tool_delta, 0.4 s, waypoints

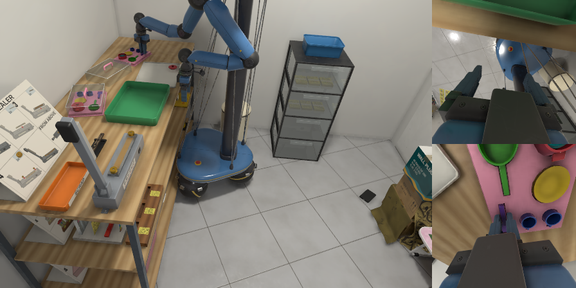R -464 856 1982, 0 100 0, -94 0 35, 14. L -120 838 1400, 0 100 0, 10 0 100, 94. Base. Camera 890, 4 65 76, 100 -6 0

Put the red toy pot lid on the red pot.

R500498490500500500510 L500500500 B500500500
